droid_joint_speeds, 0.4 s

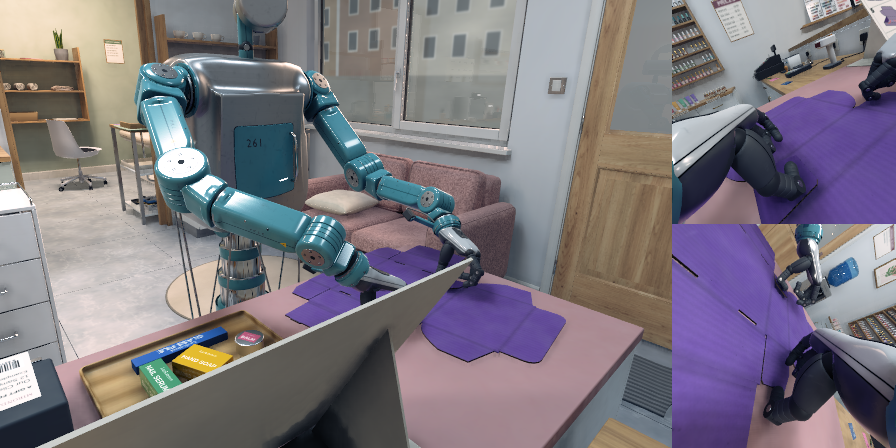R joints 63 24 -67 51 91 -37 -65, 650 -152 800, 30 -1 -95, 40 91 12, 24, tips 16 20 106, 17 74 108, 6 43 74. L joints 46 3 -22 54 39 -39 -1, 664 65 813, 14 -42 -89, -95 18 -23, 24, tips 18 -20 106, 17 -74 108, 6 -44 74. Torso joints 306. Base. Camera 1012 -741 1223, -62 72 -31, 76 65 2

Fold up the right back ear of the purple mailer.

[0.02, -0.01, -0.01, 0.02, -0.04, 0.00, 0.06, 0.75, 0.000, 0.000, 0.000, 0.000, 0.000, 0.000, 0.000, 0.000, 0.000, 0.00, 0.00, 0.00, 0.00, 0.00, 0.00, 0.00, 0.74, 0.000, 0.000, 0.000, 0.000, 0.000, 0.000, 0.000, 0.000, 0.000, 0.000, 0.000, 0.000, 0.000]
